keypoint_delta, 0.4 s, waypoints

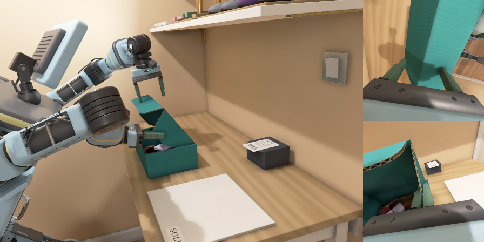R -106 346 962, 94 20 27, 27 3 -96, 2. L -142 236 1127, 12 99 3, -95 12 -30, 86. Base. Camera 504, -3 30 95, 100 9 0

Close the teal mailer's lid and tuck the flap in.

R501497501494503525508504471 L521544507491489497451516485 B500500500
